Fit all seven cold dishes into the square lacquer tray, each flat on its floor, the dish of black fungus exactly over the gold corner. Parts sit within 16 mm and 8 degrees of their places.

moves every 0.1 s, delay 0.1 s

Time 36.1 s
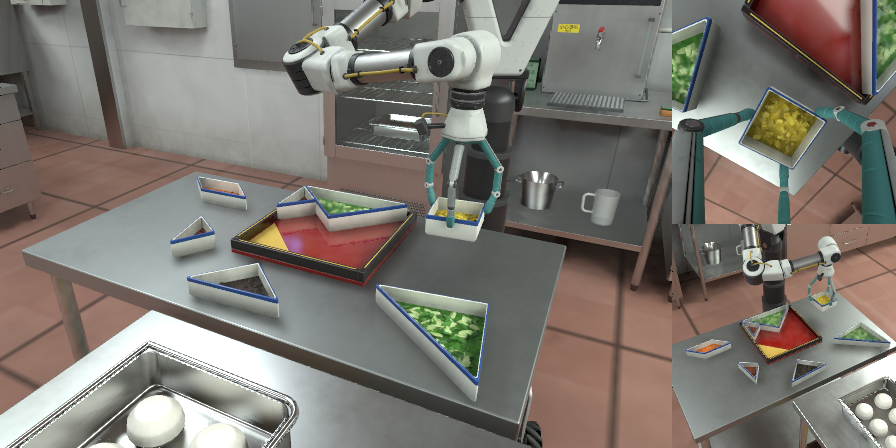C526 R551606482500600500545500589105t500444699i552530699m447531699e480544540

R438498525500522501500
R438499525500522501500
R438499525501522501500i471486498
R438498525501522501500
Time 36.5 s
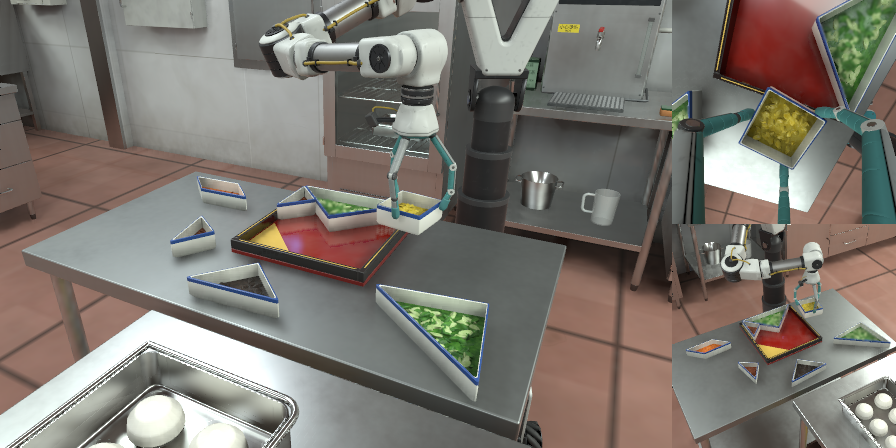C526 R530606490500600500566500575105t500444699i552530699m447531699e468536557

R438498526500522500500
R438498526500522500500
R438498526500522500500
R438498525500521501500
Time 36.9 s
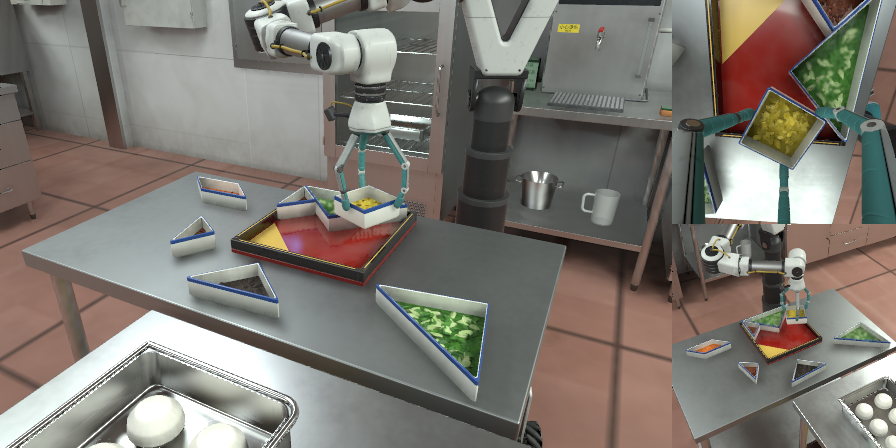C526 R508606498500600500583500556105t500444699i551530700m447531699e459523574

R439498524500521501500
R441499524500518501500i471486497m530486498
R445500523500514500500
R455505519500509500500
